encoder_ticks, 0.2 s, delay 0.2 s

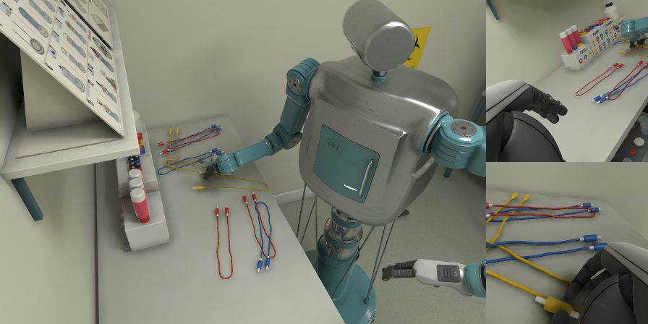R joints -8 15 10 102 -30 -98 142, 278 -518 4, 33 -41 -85, -78 -63 0, 8, tips 18 30 106, 18 61 107, 7 45 63. L joints 85 103 -95 122 133 -53 -48, 292 327 250, -18 -34 -92, -64 75 -15, 96, tips 15 12 123, 21 -106 124, 4 -106 125. Torso joints 372. Base. Camera 884 410 978, -51 -58 -64, -75 66 0
1951,2222,2160,3209,1707,930,3661,8,18,30,106,18,61,107,7,45,63,3019,3225,964,3434,3565,1442,1506,96,15,12,123,21,-106,124,4,-106,125,372,0,0,2048

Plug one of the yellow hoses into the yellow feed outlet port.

1928,2214,2162,3278,1698,890,3641,11,17,28,106,17,65,108,7,43,72,3019,3225,964,3434,3565,1442,1506,96,15,12,123,21,-106,124,4,-106,125,372,0,0,2048
